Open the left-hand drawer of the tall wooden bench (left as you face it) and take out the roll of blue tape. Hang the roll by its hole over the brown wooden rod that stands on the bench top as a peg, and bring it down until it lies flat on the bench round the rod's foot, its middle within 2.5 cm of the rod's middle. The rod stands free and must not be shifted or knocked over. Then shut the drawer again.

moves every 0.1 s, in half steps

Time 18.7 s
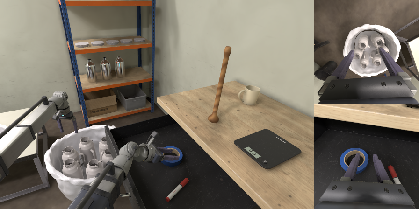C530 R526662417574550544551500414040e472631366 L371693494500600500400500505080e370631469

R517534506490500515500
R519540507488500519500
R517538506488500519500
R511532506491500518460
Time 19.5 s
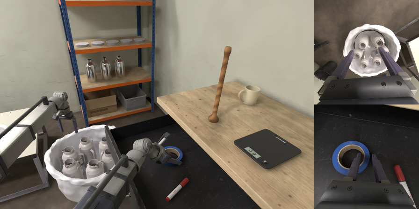C530 R531673420563568538551500414033e482631373 L371693494500600500400500505080e370631469

hold
hold
hold
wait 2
R500494500 L500494500
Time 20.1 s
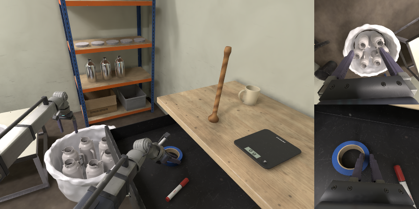C530 R531673420563568537551500414018e482631373 L371693494500600500400500505080e370631469

R500484500e500486500 L500484500e500486500
R500468500e500470500 L501468498e501470498
R501452498e499460497 L501452498e501460498
R501438498e496452495 L501438498e501452498
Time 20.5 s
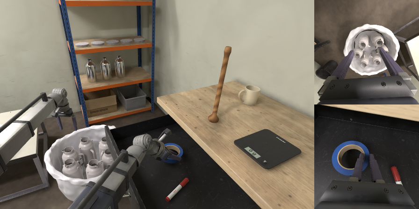C530 R531668420563568538551500414018e482626373 L371688494500600500400500505080e370626469

R499436497e496452495 L498436499e500452500
R498440499e497452496 L498438499e500452500
R500444500e498452499 L500438500e500452500
R500444500e500454500 L500438500e502454501
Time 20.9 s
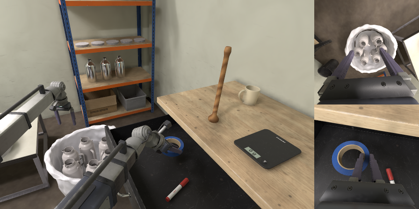C530 R531656420564567538551500414018e481615373 L371677494500600500400500505080e370615469

R501444498e498454499 L501436498e501454498
R501444498e499454497 L499438497e501454498
R500452500e502452501 L501444498e501452498
R498466499e505462503 L500460500e500462500
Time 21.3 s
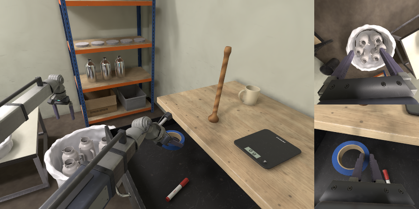C530 R531647420563568538551500414018e481605373 L371667494500600500400500505080e370605469

L500480500
hold
hold
hold
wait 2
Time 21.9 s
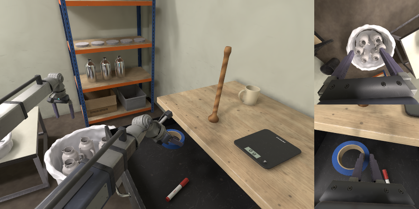C530 R531646420563568538551500414018e481603373 L371666494500600500400500505080e370603469

R501494498 L500492500
R501486498 L501486498
R500478500e500482500 L501478498e501482498
R500472500e500476500 L499472497e501476498
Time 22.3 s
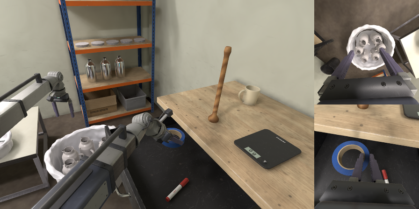C530 R531643420563568538551500414018e482601373 L371663494500600500400500505080e370601469

R500466500e500468500 L498466499e500468500
R499458497e501462498 L500458500e500462500
R499452497e499456497 L500452500e502456501
R501446498e499454497 L501446498e501454498
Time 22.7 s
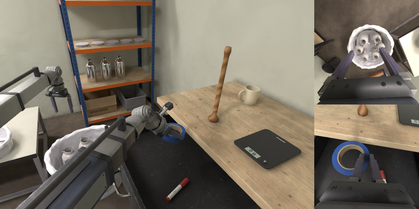C530 R531636420563568538551500414018e482594373 L371656494500600500400500505080e370594469

R500442500e496452498 L499440497e501452498
R500438500e496452495 L501438498e500452500
R498440499e496454495 L500438500e500454500
R499442497e497452496 L500438500e500452500
